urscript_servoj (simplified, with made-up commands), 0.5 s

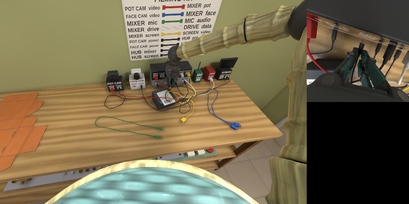R joints 119 22 44 95 -67 -53 44, 813 -81 72, 11 2 -99, 20 -98 0, 12. Torso joints 688. Base. Head 3 48. Camera 129 3 635, 67 3 -75, 5 -100 0
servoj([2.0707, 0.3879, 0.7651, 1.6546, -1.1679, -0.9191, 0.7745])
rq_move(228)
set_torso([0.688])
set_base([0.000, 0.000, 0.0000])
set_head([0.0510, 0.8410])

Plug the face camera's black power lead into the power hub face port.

servoj([2.0373, 0.3787, 0.7511, 1.6527, -1.2022, -0.8843, 0.7939])
rq_move(255)
set_base([0.000, 0.000, 0.0002])
